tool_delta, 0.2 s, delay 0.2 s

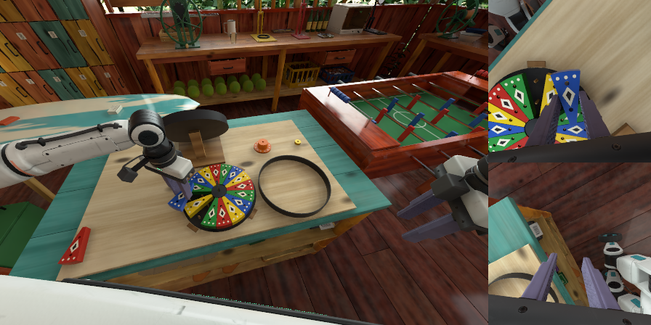R 378 375 138, 0 100 0, -38 0 -93, 45. L -201 465 276, -1 100 0, -92 -1 39, 34. Base. Head 7 49. Camera 558, 0 75 66, 100 0 0

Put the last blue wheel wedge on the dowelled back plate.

R500500500 L501429514501500518490 B500500500
